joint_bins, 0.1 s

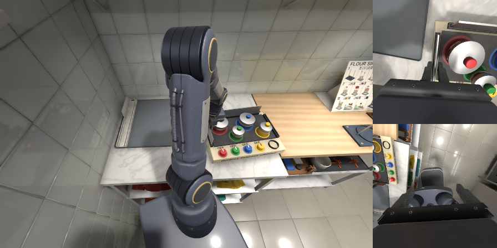R joints -33 16 10 68 -18 109 39, 369 -79 463, 0 0 -100, 0 -100 0, 110. L joints 17 9 -30 119 -16 39 43, 274 445 105, 0 0 -100, 97 -22 0, 14. Torso joints 531. Base. Head 68 52. Camera 0 71 718, 23 57 -79, 93 -37 0

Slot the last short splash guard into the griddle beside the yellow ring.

128 128 128 128 128 128 128 255 125 122 128 126 125 136 131 82 128 128 128 128 128 128
